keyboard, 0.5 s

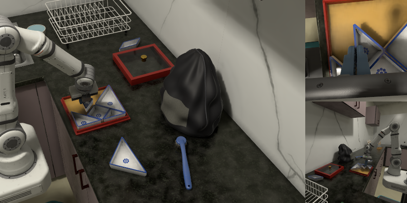R -269 1092 1243, -19 91 38, 90 1 43, 2. Base. Camera 1166, 2 66 75, 100 -3 0

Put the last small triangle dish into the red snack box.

> a1 f21 x2
